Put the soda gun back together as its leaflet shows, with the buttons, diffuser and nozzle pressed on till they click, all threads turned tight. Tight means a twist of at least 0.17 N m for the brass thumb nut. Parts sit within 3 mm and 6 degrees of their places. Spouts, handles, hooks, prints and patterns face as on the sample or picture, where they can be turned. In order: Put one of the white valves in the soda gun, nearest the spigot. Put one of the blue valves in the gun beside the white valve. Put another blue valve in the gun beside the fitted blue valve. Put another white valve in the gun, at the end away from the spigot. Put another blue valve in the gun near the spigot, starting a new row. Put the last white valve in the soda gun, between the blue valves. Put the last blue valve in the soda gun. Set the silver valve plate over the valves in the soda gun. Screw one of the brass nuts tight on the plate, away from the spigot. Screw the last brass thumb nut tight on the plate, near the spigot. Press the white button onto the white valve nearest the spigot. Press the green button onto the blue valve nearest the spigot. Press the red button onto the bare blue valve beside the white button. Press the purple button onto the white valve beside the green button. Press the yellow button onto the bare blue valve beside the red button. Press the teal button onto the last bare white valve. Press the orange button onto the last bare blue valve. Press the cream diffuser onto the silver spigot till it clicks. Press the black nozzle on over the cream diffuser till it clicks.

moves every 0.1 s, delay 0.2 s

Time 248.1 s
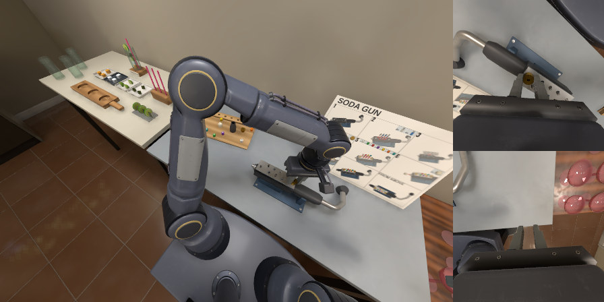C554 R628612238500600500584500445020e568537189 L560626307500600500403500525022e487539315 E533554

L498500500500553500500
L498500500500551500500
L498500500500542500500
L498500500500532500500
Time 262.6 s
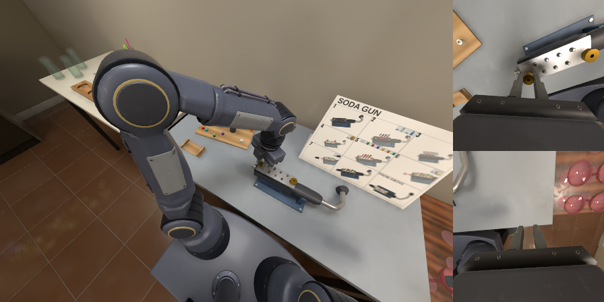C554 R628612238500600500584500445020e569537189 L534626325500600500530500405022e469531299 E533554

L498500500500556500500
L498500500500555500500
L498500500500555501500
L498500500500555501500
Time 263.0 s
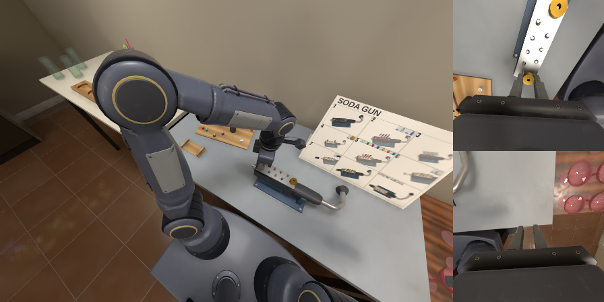C554 R628612238500600500584500445020e569538189 L534626325501600500450500413022e468531301 E533554

L498500500500554500500
L498500500500555500500
L498500500500555500500
L498500500500555500500
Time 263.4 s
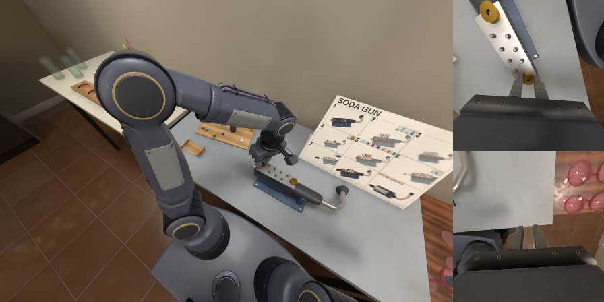C554 R628612238500600500584500445020e569537189 L534626325500600500402500478022e467532304 E533554

L498500500500555500500
L498500500500553500500
L498500500500545500500
L499500500500536500500
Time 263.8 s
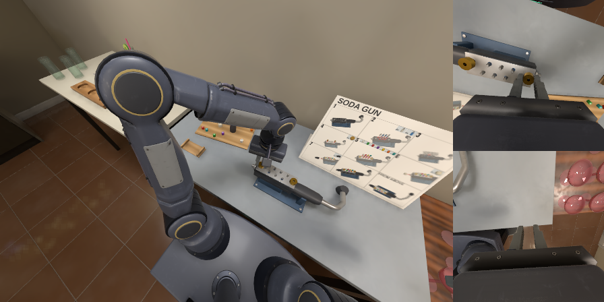C554 R628612238500600500584500445020e569538189 L534626325500600500418500557022e466533306 E533554

L499500500500532500500
L498500500500528500500e496505512
L498500500500520500500e492510523
L498500500500515501500e490514530
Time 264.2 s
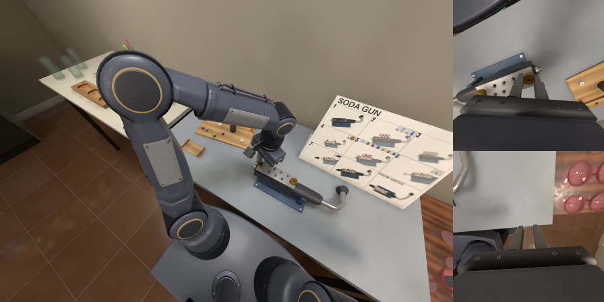C554 R628612238500600500584500445020e569538189 L534626325500600500460500591022e465534309 E533554

L498501499500513501500e490517532
L499500500500510500500e491517529
L499500500500505500500
hold
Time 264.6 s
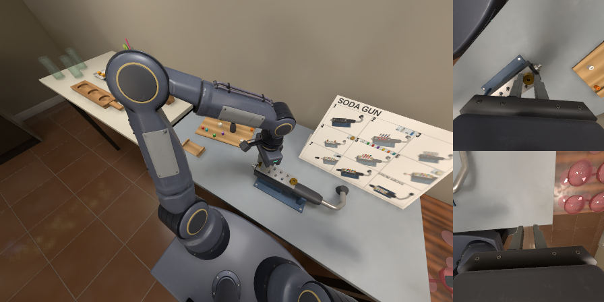C554 R628612238500600500584500445020e569538188 L534626325500600500482500598022e460540322 E533554

hold
L499500500500500500511
hold
hold
hold
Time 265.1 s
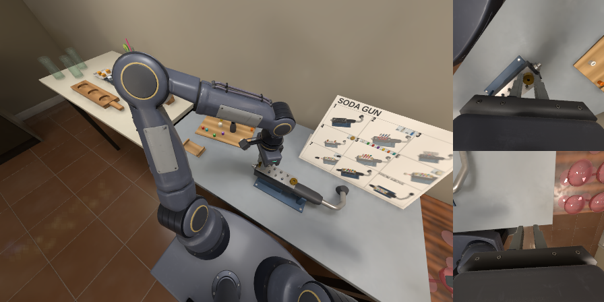C554 R628612238500600500584500445020e569538189 L534626325500600500485500599022e460541323 E533554

hold
hold
L499499499500496500500
L499499499500487500500
L499499499500475499500
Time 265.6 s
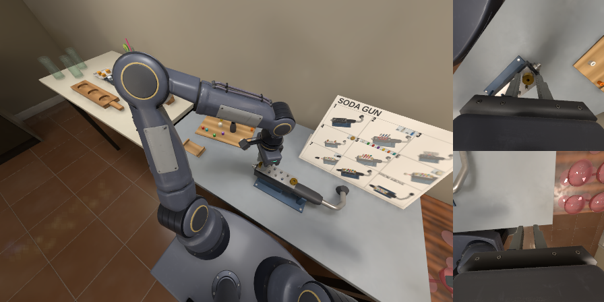C554 R628612238500600500584500445020e569538188 L534626325499600500484500599033e460541323 E533554

L499500499500461499500
L499500500500452500500
L499500500500449500500
L499499500500449500500
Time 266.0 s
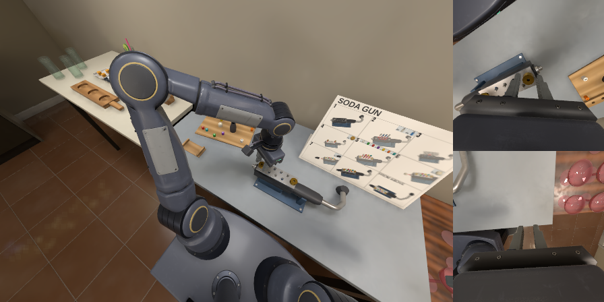C554 R628612238500600500584500445020e569538188 L534626325500600500442500581033e461539320 E533554

L499499499500448500500
L499499499500448500500
L499500499500447501500
L499500499500449500500
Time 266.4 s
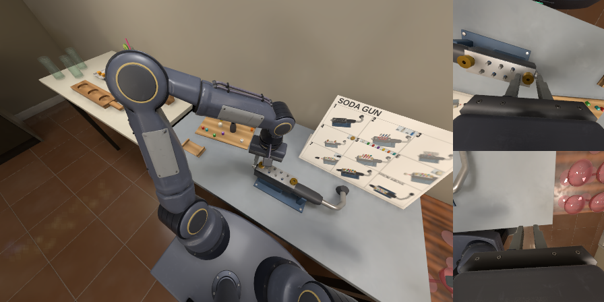C554 R628612238500600500584500445020e569538188 L534626325500600500401500517033e462537316 E533554

L499499500500449500500
L499499500500448500500
L499500500500448500500
L499500499500449500500
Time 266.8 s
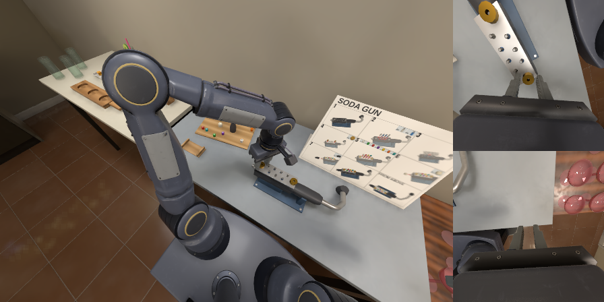C554 R628612238500600500584500445020e569538188 L534626325500600500418500442033e463536313 E533554

L499499499500448500500
L499499499500447500500
L499500500500448500500
L499500500500449501500
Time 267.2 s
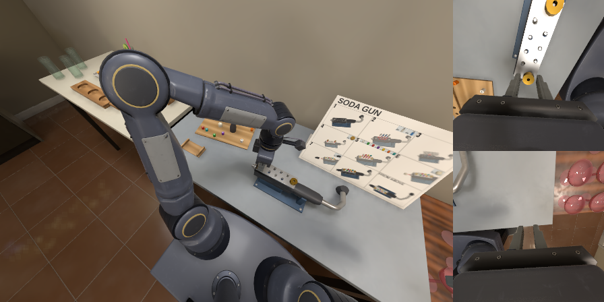C554 R628612238500600500584500445020e569538188 L534626325500600500483500401033e464534311 E533554

L499499499500449500500
L499499499500448500500
L499499500500447500500
L499500500500448500500
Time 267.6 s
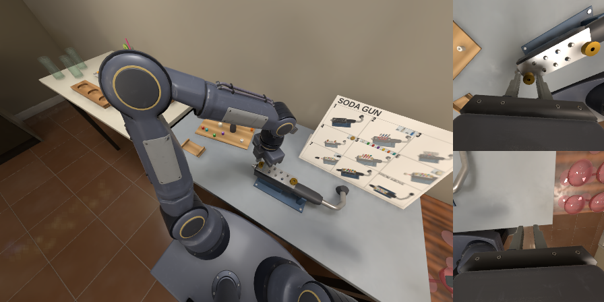C554 R628612238500600500584500445020e569538188 L534626325500600500558500418033e465534309 E533554

L499500500500449500500
L499499500500448500500
L500499500500449500500
L499500499500448500500
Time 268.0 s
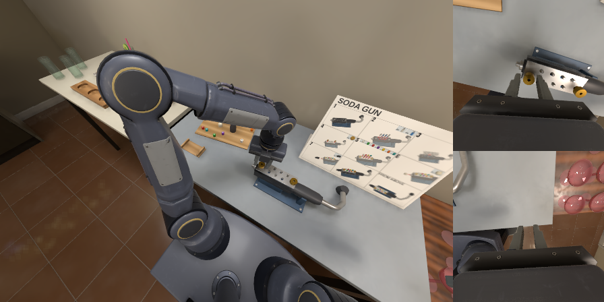C554 R628612238500600500584500445020e569538188 L534626325500600500599500483033e466533307 E533554

L499500499500447500500
L499499500501448500500
L499499500501448500500
L499500499500449500500
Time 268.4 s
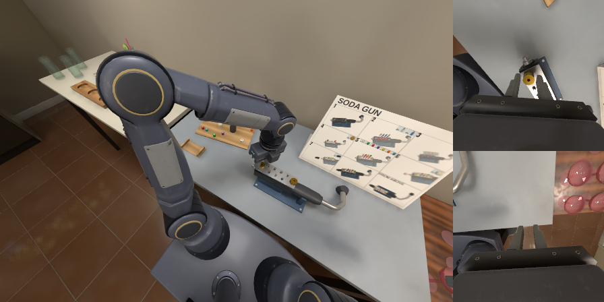C554 R628612238500600500584500445020e569538188 L534626325500600500582500558033e467532305 E533554

L499500499500448500500
L499499500500450500500
L499499500500461500500
L499500500500473500500
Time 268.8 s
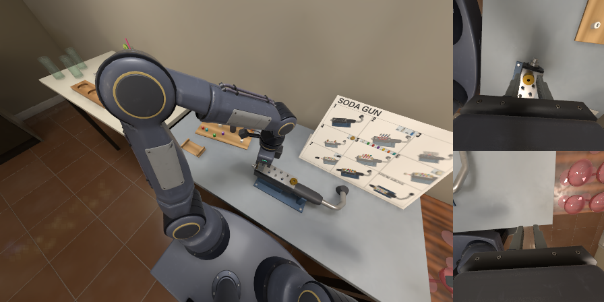C554 R628612238500600500584500445020e569538188 L534626325500600500519500598033e468531303 E533554

L499500500501487500500
hold
hold
L499500499500500500467
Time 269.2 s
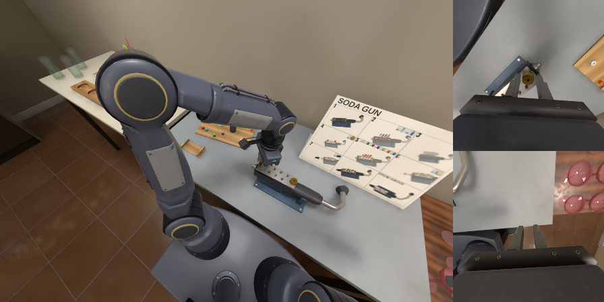C554 R628612238500600500584500445020e569538188 L534626325500600500484500599033e468531302 E533554

hold
hold
L499499500
hold
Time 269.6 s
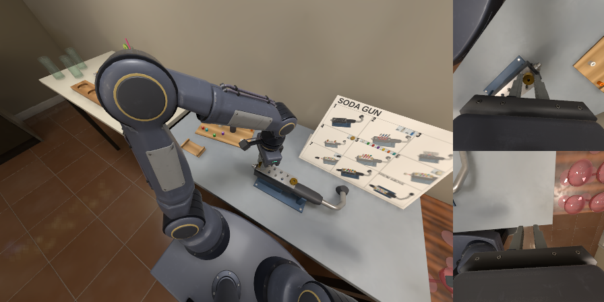C554 R628612238500600500584500445020e569538188 L534626325499600500484500599023e468531302 E533554

L499499500500508499500
L499499500500519499500
L499499500500533500500
L499499500500544500500
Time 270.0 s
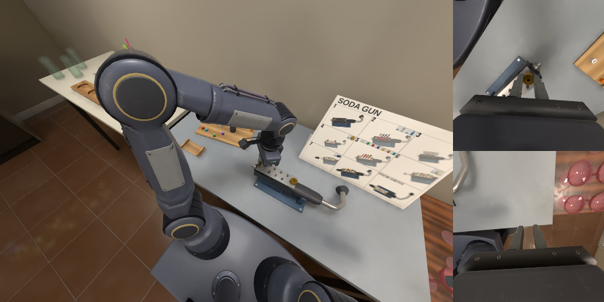C554 R628612238500600500584500445020e569538189 L534626325500600500498500600022e468531302 E533554

L499499500500550500500
L499499500500552500500
L499499500500552500500
L499499500500553500500
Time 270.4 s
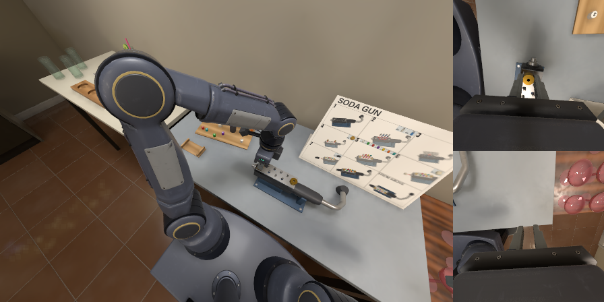C554 R628612238500600500584500445020e569538188 L534626325500600500563500577022e467532304 E533554

L499499500500553500500
L499499500500552500500
L499499500500552500500
L499499500500551500500
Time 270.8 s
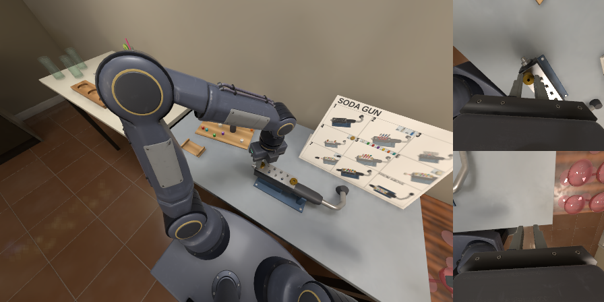C554 R628612238500600500584500445020e569538188 L534626325500600500600500508022e466533306 E533554

L499499500500552500500
L499499500500552500500e497503509
L499499500500552500500
L499499500500552500500
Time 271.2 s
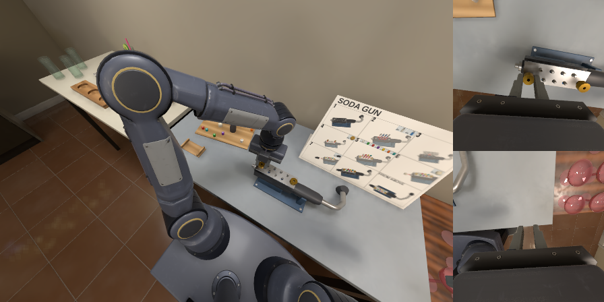C554 R628612238500600500584500445020e569538189 L534626325500600500577500436022e465534309 E533554

L499499500500552500500
L499499500500552500500
L499499500500553500500
L499499500500552500500
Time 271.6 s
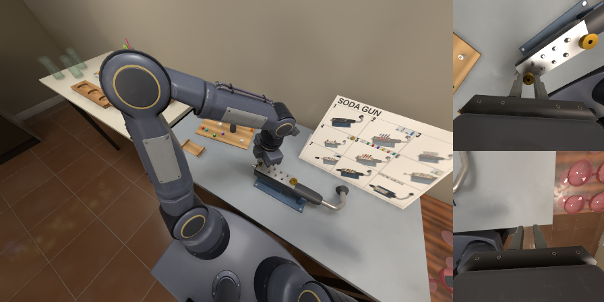C554 R628612238500600500584500445020e569538189 L534626325500600500509500400022e464535311 E533554

L499499500500552500500
L499499500500552500500
L499499500500552500500
L499499500500552500500
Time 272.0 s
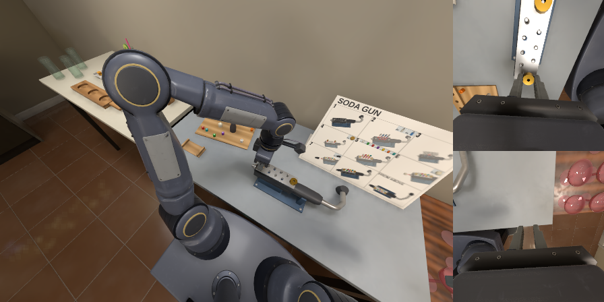C554 R628612238500600500584500445020e569538189 L534626325500600500436500423022e463536314 E533554

L499499500500552500500
L499499500500551500500
L499499500500552500500
L499499500500551500500
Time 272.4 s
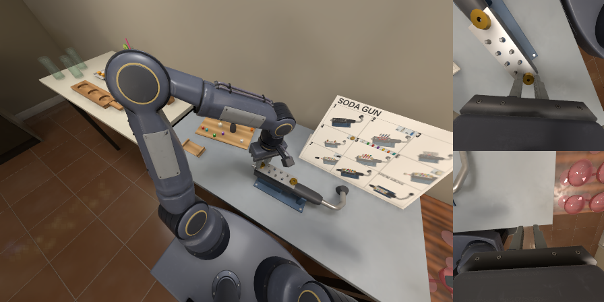C554 R628612238500600500584500445020e569537189 L534626325500600500400500491022e462537316 E533554

L499499500500552500500
L499499500500552500500
L499499500500551500500
L499499500500551500500
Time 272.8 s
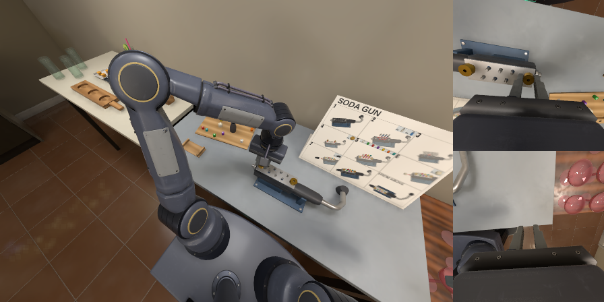C554 R628612238500600500584500445020e569538188 L534626325500600500423500564022e461539319 E533554

L499499500500545500500
L499499500500533500500
L499499500500520500500
hold
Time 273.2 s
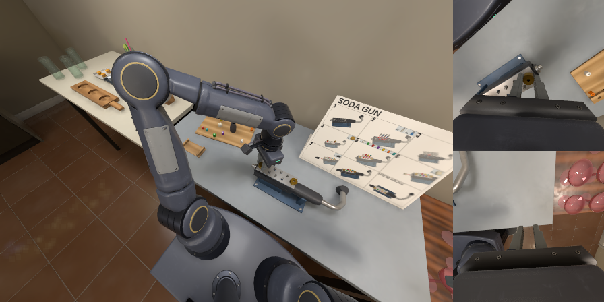C554 R628612238500600500584500445020e569538188 L534626325500600500478500598022e460541322 E533554

hold
L499499500500500500511
hold
hold
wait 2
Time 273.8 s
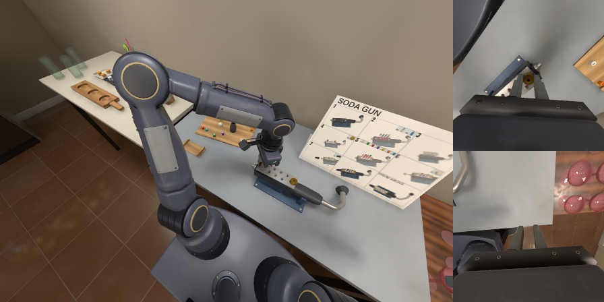C554 R628612238500600500584500445020e569538189 L534626325500600500485500599022e460541323 E533554

hold
hold
L499500499500492500500
L499500499500481500500
L499499499500468500500
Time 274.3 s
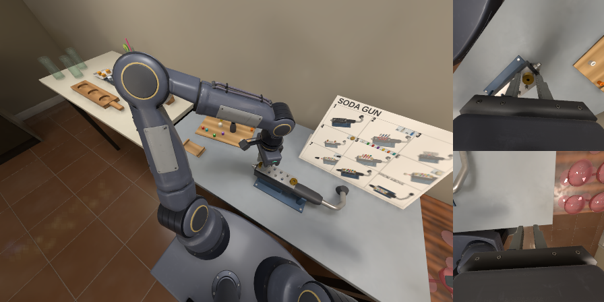C554 R628612238500600500584500445020e569537188 L534626325500600500483500599033e460541323 E533554

L499499499500456500500
L499499500500450500500
L499500500500447500500
L499500500500447500500
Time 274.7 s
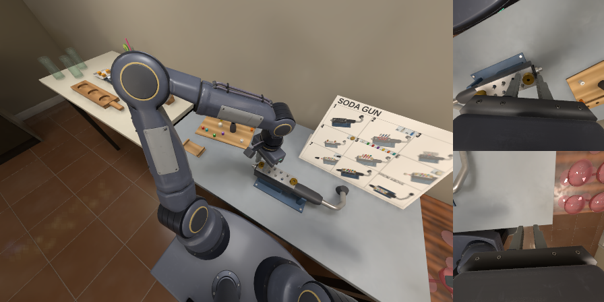C554 R628612238500600500584500445020e569538188 L534626325499600500435500576033e461539319 E533554

L499499499500449500500
L499499499501448500500
L499499499501449500500
L499500499500448500500
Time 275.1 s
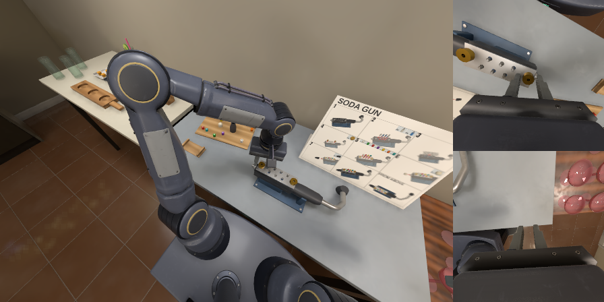C554 R628612238500600500584500445020e569538188 L534626325500600500400500508033e462537316 E533554

L499500500500448500500
L499499500500449500500
L499499500500449500500
L499500500500449500500
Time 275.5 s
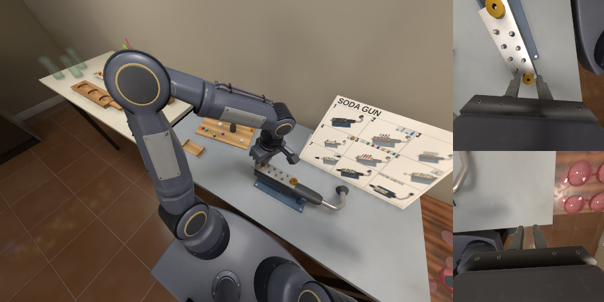C554 R628612238500600500584500445020e569538188 L534626325500600500425500434033e463536313 E533554

L499500499500448500500
L499499499500448500500
L499499500500448500500
L499500500500448500500
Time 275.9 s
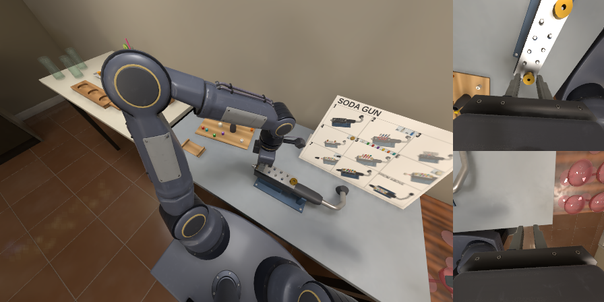C554 R628612238500600500584500445020e569538188 L534626325500600500493500400033e464534311 E533554

L499500499500449500500
L499499499500449500500
L499499500500448500500
L499499500500447500500
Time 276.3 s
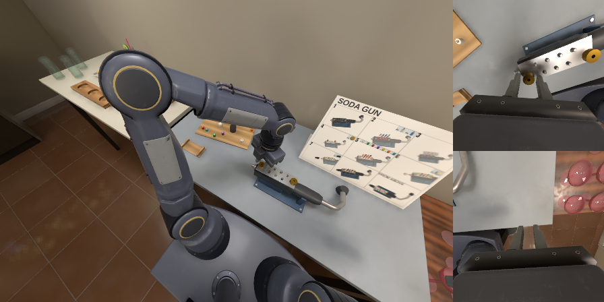C554 R628612238500600500584500445020e569538188 L534626325500600500565500424033e465533308 E533554

L499500500500447500500
L499500500500449500500
L499500499500448500500
L499499499500449500500
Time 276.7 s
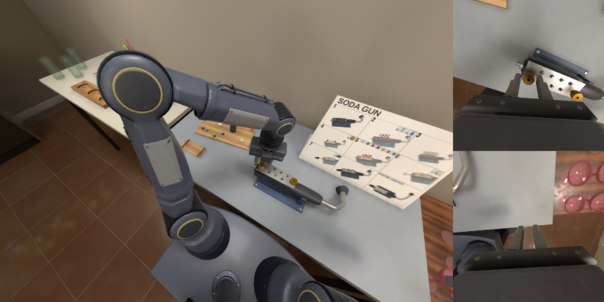C554 R628612238500600500584500445020e569538188 L534626325500600500600500493033e466533306 E533554

L499499499500449500500
L499499500500448500500
L499500500500448500500
L499500500500448500500
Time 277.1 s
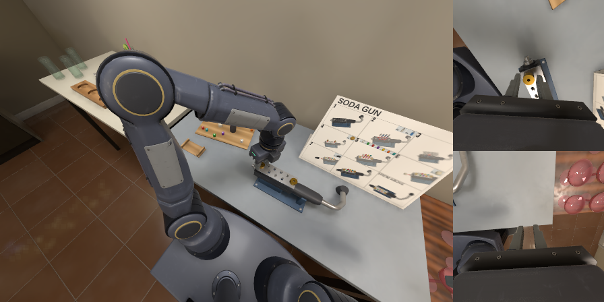C554 R628612238500600500584500445020e569538188 L534626325500600500576500565033e467532304 E533554

L499500499500448500500
L499499499501456500500
L499499500501466500500
L499499500500481500500
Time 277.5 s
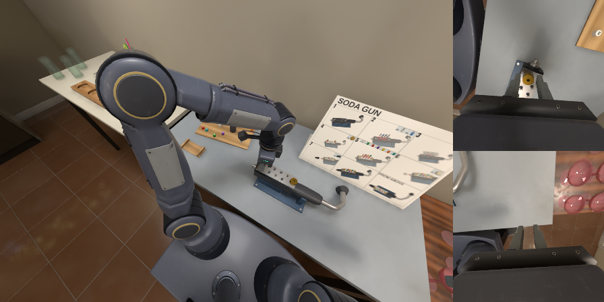C554 R628612238500600500584500445020e569538188 L534626325500600500509500600033e468531302 E533554

L499500500500492500500
L499500500
hold
L499499499500501500467
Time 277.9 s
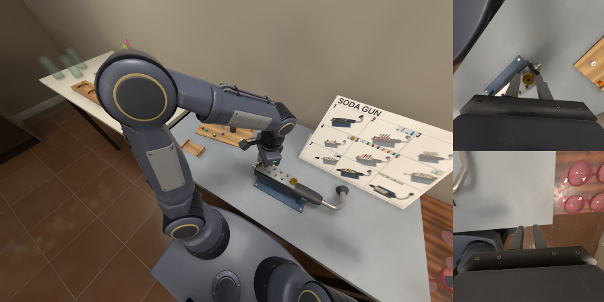C554 R628612238500600500584500445020e569538188 L534626325500600500484500599033e468531302 E533554

hold
L499500500
L499500500
hold
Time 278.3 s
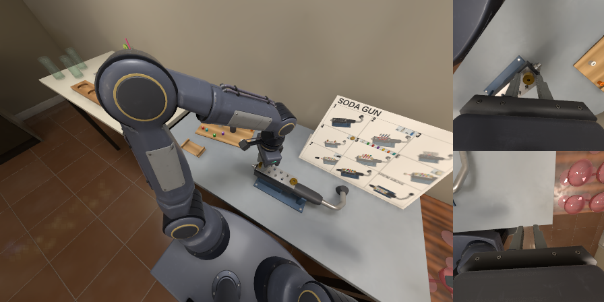C554 R628612238500600500584500445020e569538189 L534626325500600500485500599033e468531302 E533554

hold
hold
L499499500500508500500
L499499500500519500500
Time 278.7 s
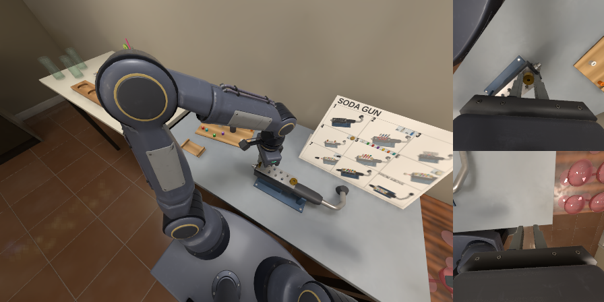C554 R628612238500600500584500445020e569538189 L534626325500600500485500599022e468531302 E533554

L499499500500532500500
L499499500500545500500
L499499500500552500500
L499499500500554500500
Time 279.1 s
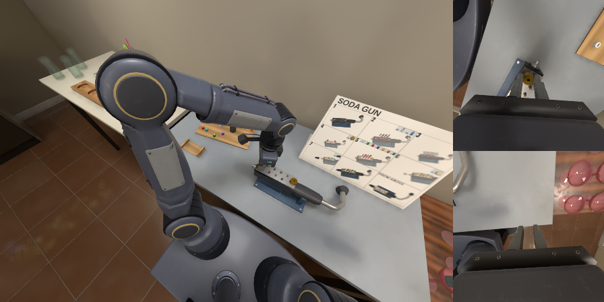C554 R628612238500600500584500445020e569537189 L534626325500600500530500595022e468532303 E533554

L499499500500553500500
L499499500500553500500
L499499500500553500500
L499499500500553500500
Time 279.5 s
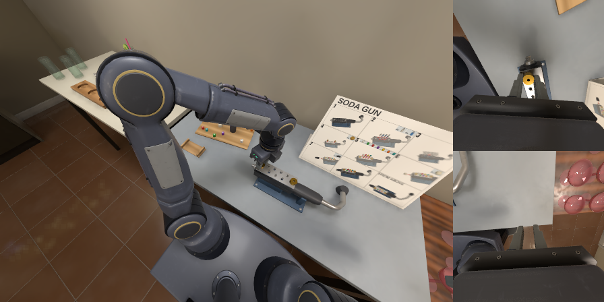C554 R628612238500600500584500445020e569538189 L534626325500600500590500544022e467532305 E533554

L499499500499553500500
L499499500500553500500e497503508
L499499500500554500500
L499499500500553500500
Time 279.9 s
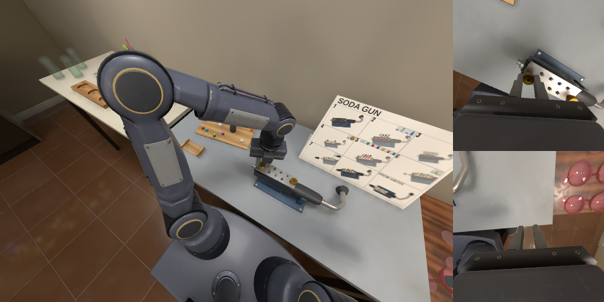C554 R628612238500600500584500445020e569537189 L534626325500600500594500466022e465533308 E533554

L499499500500554500500
L499499500500553500500
L499499500500552500500
L499499500500554500500
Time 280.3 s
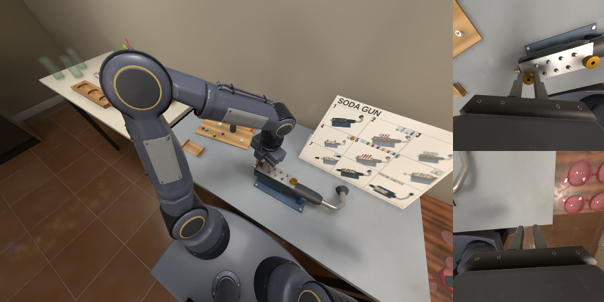C554 R628612238500600500584500445020e569537189 L534626325500600500542500409022e465534310 E533554

L499499500500553500500
L499499500500553500500
L499499500500554500500
L499499500500554500500
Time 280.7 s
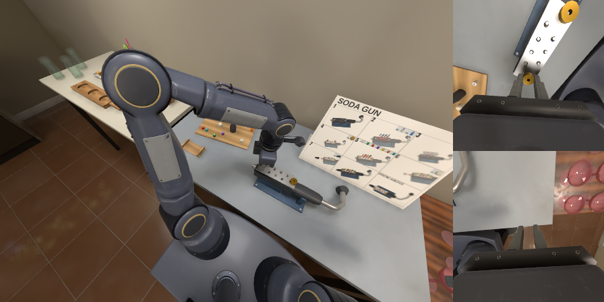C554 R628612238500600500584500445020e569537189 L534626325500600500464500407022e464535312 E533554

L499499500500553500500
L499499500500553500500
L499499500500552500500
L499499500500554500500
